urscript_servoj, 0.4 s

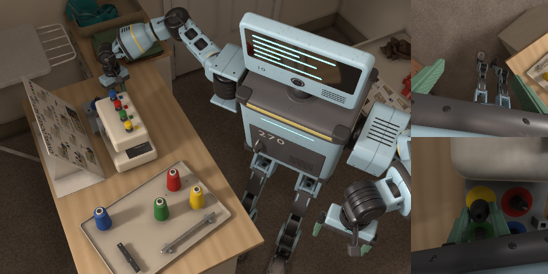R joints 103 124 -108 80 -71 74 58, 67 -728 120, 7 20 -98, 95 -32 1, 30. L joints -6 136 42 115 -49 79 -128, 388 254 406, 1 -1 -100, 7 -100 1, 110. Torso joints 469. Base. Camera 961 176 1430, -54 -30 -79, -50 87 1
servoj([1.7967, 2.1724, -1.8925, 1.3955, -1.2377, 1.2929, 1.0198]) # right
rq_move(185) # right
servoj([-0.1045, 2.3757, 0.7268, 2.0135, -0.8566, 1.3772, -2.2376]) # left
rq_move(0) # left
set_torso([0.469])
set_base([0.000, 0.000, 0.0000])

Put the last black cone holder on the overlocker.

servoj([1.8056, 2.1637, -1.9224, 1.3847, -1.2337, 1.2727, 1.0098]) # right
rq_move(198) # right
set_base([0.000, 0.000, 0.0001])
